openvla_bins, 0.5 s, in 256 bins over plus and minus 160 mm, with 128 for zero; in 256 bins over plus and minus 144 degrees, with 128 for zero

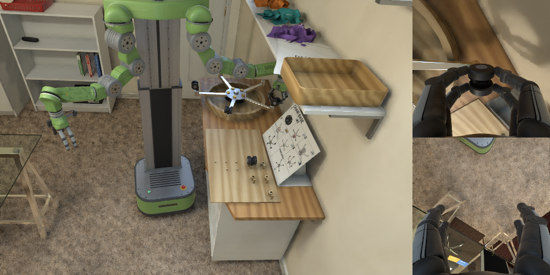R -707 6 1456, -7 75 65, 68 51 -52, 126, tips 18 -74 147, 18 74 147, -18 74 147, -18 -74 147. L 470 -248 1947, -6 75 66, 83 40 -38, 41, tips 19 29 146, 18 -29 145, -18 -29 145, -18 29 146. Base. Camera 1978, 7 -75 -65

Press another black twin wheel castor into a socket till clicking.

127 128 128 128 128 128 255 128 128 128 128 128 128 128 128 128 128 128 128 127 133 132 128 128 128 53 128 126 127 128 128 128 129 129 128 129 127 128 128 128 128
